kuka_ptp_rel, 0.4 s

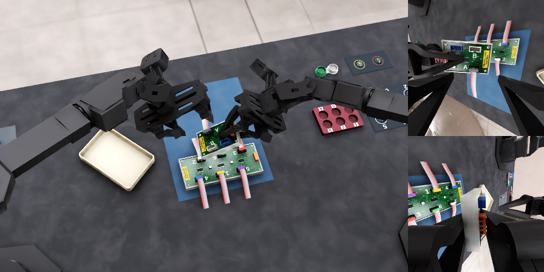R joints 51 16 97 54 41 13, 312 7 156, -5 76 -64, -4 64 76, 16. L joints 49 7 96 23 52 43, 325 68 181, 6 -54 -84, -6 84 -54, 66. Camera -101 137 959, 45 -9 -89, -12 -99 4

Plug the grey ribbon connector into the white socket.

R: GRIP(11.7)
L: PTP_REL {A1 0.34, A2 1.86, A3 -1.19, A4 1.02, A5 -0.19, A6 -1.00}
L: GRIP(31.8)
